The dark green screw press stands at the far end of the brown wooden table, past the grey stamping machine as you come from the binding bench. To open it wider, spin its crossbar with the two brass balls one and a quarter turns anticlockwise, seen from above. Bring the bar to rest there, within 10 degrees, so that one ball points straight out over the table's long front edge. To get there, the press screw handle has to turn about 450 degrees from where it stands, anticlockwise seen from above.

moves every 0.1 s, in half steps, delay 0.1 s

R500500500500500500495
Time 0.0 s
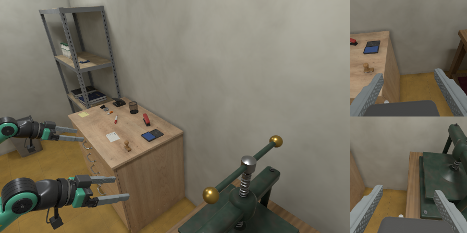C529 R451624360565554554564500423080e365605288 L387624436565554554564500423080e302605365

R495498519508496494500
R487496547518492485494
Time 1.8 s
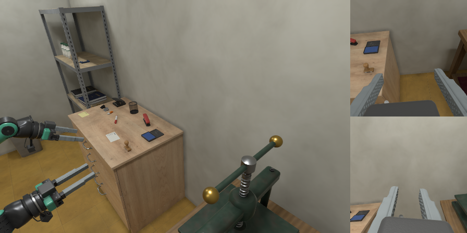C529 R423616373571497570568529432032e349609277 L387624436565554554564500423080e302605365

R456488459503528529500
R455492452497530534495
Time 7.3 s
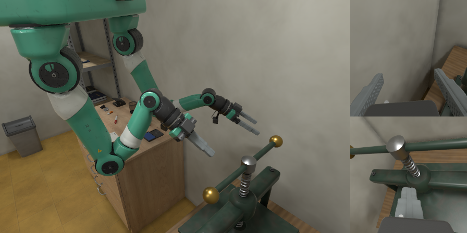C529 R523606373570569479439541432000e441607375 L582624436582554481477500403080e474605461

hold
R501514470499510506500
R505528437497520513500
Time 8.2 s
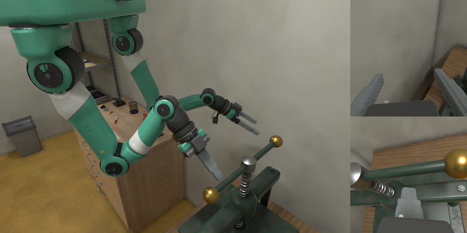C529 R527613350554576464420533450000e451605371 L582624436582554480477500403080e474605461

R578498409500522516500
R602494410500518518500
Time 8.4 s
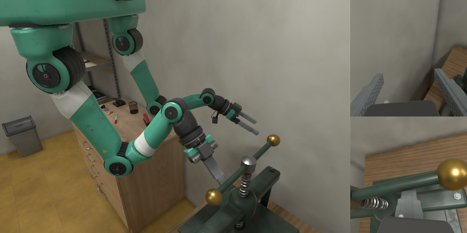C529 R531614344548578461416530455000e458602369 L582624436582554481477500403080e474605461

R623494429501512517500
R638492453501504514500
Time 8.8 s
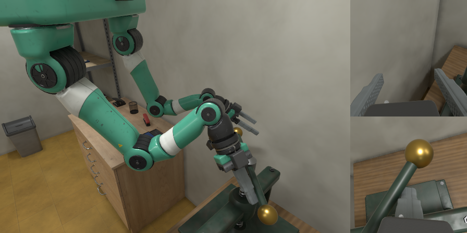C529 R549614333537583460411521460000e477590364 L582624436582554481477500403080e474605461

R641490555500484503500
R631492583500478503500
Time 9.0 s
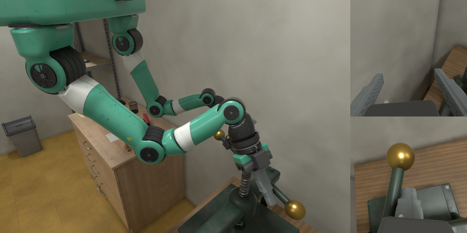C529 R559614334536584460411519458000e484582365 L582624435582554481477500403080e474605461

R609494613501476502500
R585496634501472502500
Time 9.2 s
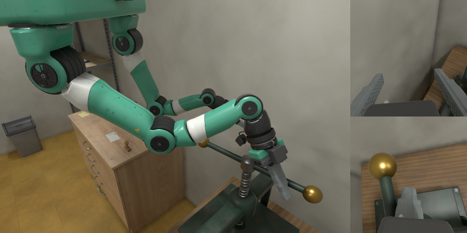C529 R569613340537585462413518454000e490575368 L582624435582554481477500403080e474605461

R555496652502470499500
R528498659502470499500
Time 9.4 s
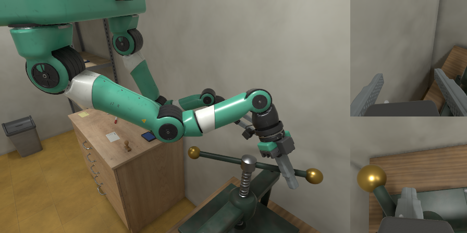C529 R576612349539585465416517448000e493570372 L582624435582554481477500403080e474605461

R492500660500470497500
R463502656500470497500
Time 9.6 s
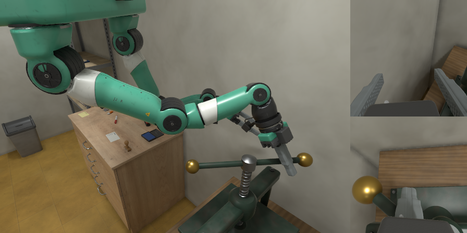C529 R578612361543585468421518442000e492571377 L583624435582554481477500403080e474605461

R432504644502472496500
R407506626502474496500
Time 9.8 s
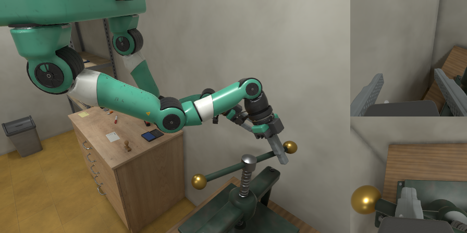C529 R575611372546584471426518435000e488576382 L583624435582554481477500403080e474605461

R382506603502478493500
R365506575504482492500
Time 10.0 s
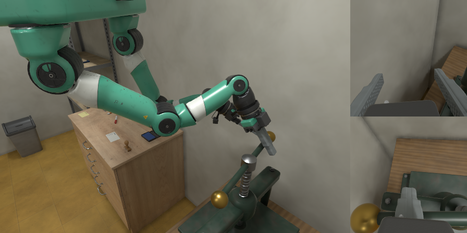C529 R569611381549583475431520431000e482583385 L583624435582554480477500403080e474605461

R353506541505486488500
R350506510506492485500
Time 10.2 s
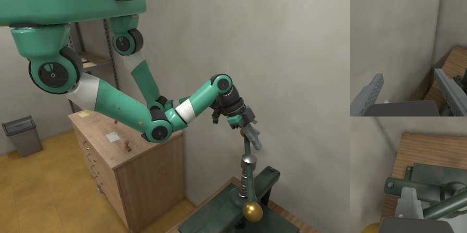C529 R559610386553582478435522427000e474591385 L583624436582554480477500403080e474605461

R353506473505500481500
R362506443505508481500
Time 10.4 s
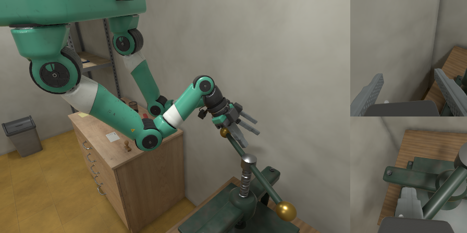C529 R548610387557580481438527426000e464598383 L583624436582554480477500403080e474605461

R378504412503518482500
R398502387503526485500
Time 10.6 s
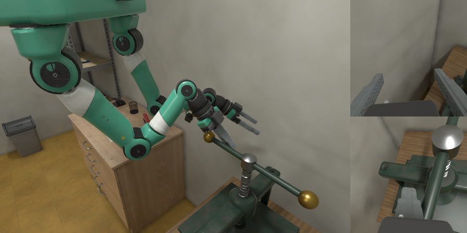C529 R538610382562576481438532428000e455603379 L583624436582554480477500403080e474605461

R423502366501534492500
R449502350499540496500
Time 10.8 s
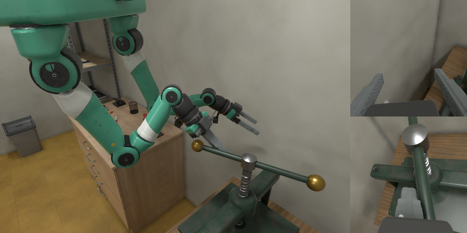C529 R531610374564574478436535432000e449605376 L583624436582554480477500403080e474605461

R478502344500544500500
R509498345500544503500
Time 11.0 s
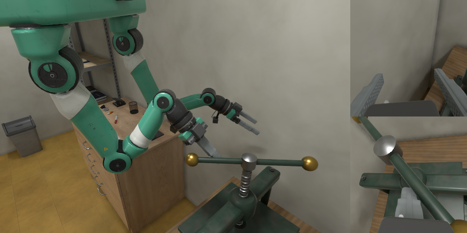C529 R527610363562573472429536439000e447606373 L583624436582554480477500403080e474605461

R541496352499540508500
R570494365499534514500
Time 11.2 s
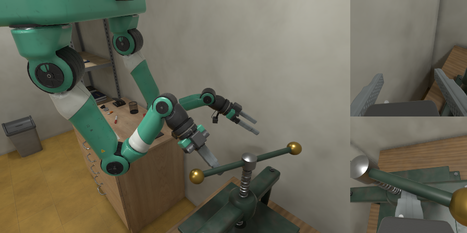C529 R528611352557574465422535448000e451605371 L582624436582554481477500403080e474605461

R595494385500526518500
R614492408501520520500
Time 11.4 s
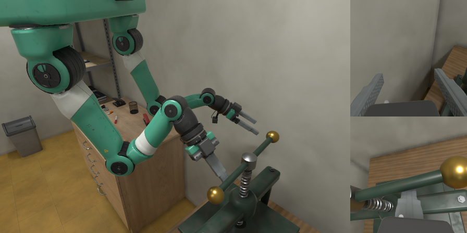C529 R533611342551577461417532455000e460601368 L582624436582554481477500403080e474605461

R624490439501510517500
R627490465500504513500
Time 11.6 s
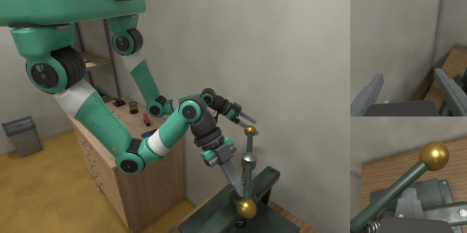C529 R542611336543580459413527459000e470595365 L582624436582554481477500403080e474605461

R616490490499498508500
R600490508499494506500
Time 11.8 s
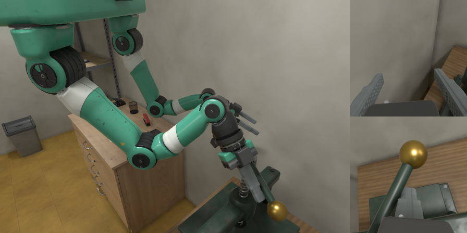C529 R551611333539582459411523460000e478589364 L582624436582554481477500403080e474605461

R578492516500492503500
R558496520
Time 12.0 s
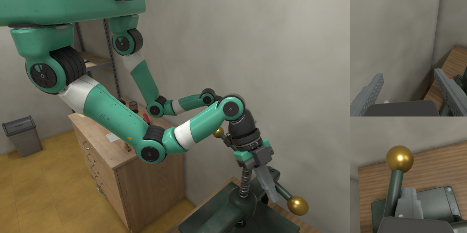C529 R558610333538583459411521459000e483584365 L582624435582554481477500403080e474605461

R537498516
hold
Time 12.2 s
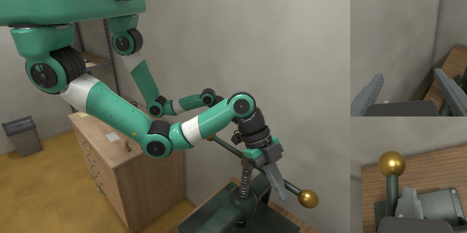C529 R562610334539583460412520457000e485582365 L582624435582554481477500403080e474605461

hold
hold
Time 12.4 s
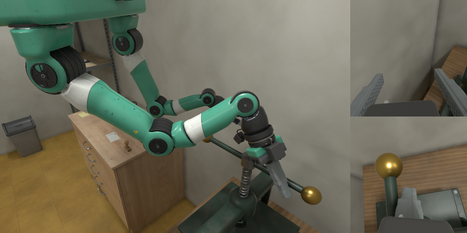C529 R563610335539583460412521457000e485581365 L582624435582554481477500403080e474605461

hold
R489490499499500496500
R471474496500500490500
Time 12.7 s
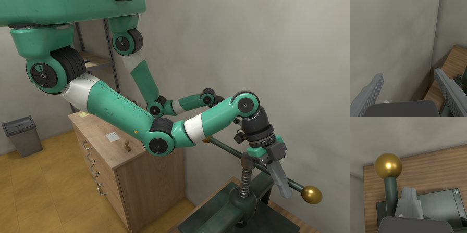C529 R564610335539583460412521457000e485582365 L582624436582554481477500403080e474605461

R446444501498500481500
R430414509496496470540
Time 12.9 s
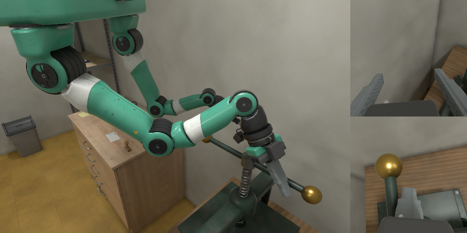C529 R562608335541582460413523457000e482585365 L583624436582554481477500403080e474605461

R424392521494494461540
R423380530494490455540
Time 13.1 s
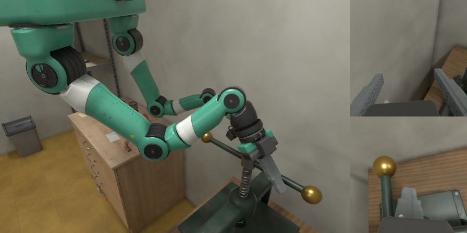C529 R556601335548578460415530456009e478589365 L583624436582554480477500403080e474605461

R429384530495490453540
R437392531495488453540
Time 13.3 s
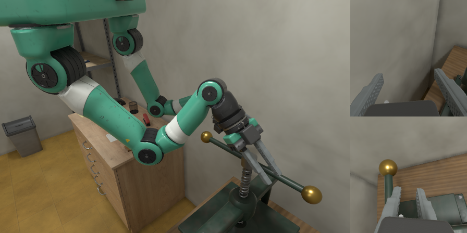C529 R550591338559571460421539453038e474592366 L582624436582554480477500403080e474605461

R452416524496490457535
R466438518496490464500
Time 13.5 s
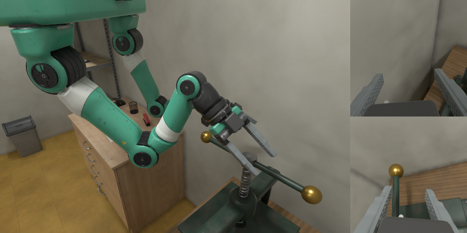C529 R545583340568562461428548450066e470595367 L582624436582554480477500403080e474605461

R481464511498494476500
R491482505
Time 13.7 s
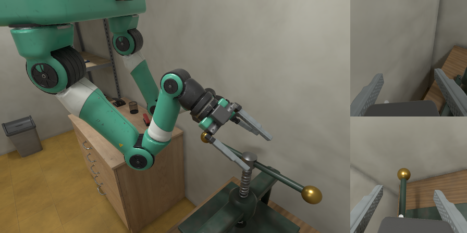C529 R543578341575554463434555448080e468597367 L582624436582554480477500403080e474605461

hold
hold
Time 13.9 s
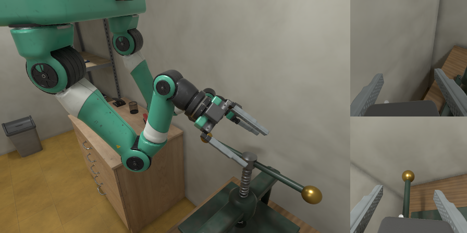C529 R542577342577552463437557447080e467597367 L582624436582554480477500403080e474605461

hold
hold
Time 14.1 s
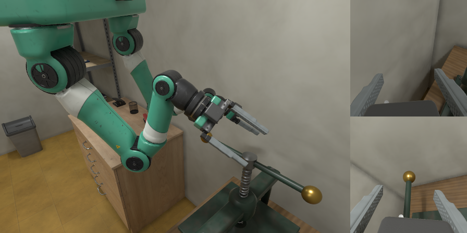C529 R542577342577551463437557447080e467597367 L582624436582554481477500403080e474605461

hold
hold
